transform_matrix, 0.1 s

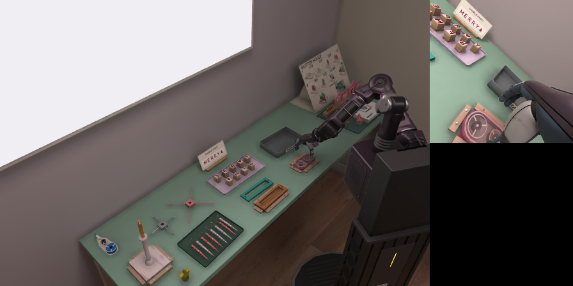R 393 116 91, 0 0 -100, 87 50 0, 69, tips 13 -2 105, 20 80 105, 5 80 105, -8 34 55, -18 33 50. Base. Camera -797 742 1173, 78 -14 -62, -21 -98 -5
matrix: -0.498 0.867 -0.003 0.393 0.867 0.498 -0.002 0.116 0.000 -0.004 -1.000 0.091; gripper: 0.069; thumb: 0.013 -0.002 0.105; index: 0.020 0.080 0.105; middle: 0.005 0.080 0.105; ring: -0.008 0.034 0.055; little: -0.018 0.033 0.050
base: 0.000 0.000 0.000

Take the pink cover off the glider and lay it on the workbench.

matrix: -0.542 0.840 -0.004 0.402 0.840 0.542 -0.001 0.113 0.002 -0.004 -1.000 0.066; thumb: 0.013 -0.002 0.104; little: -0.018 0.033 0.051
